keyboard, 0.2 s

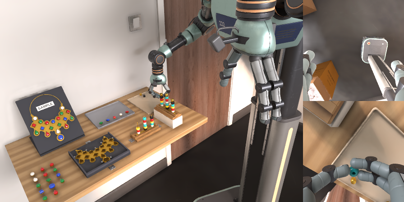R -7 680 1233, 0 100 0, -98 0 21, 5, tips 0 -14 129, 12 3 130, -12 13 131. L 163 244 429, 0 100 0, -29 0 96, 126, tips 0 75 145, 12 -74 147, -12 -74 147. Base. Camera 739, -4 49 87, 100 8 0

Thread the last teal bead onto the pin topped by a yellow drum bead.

R> a34 r10 s28 e1 x5
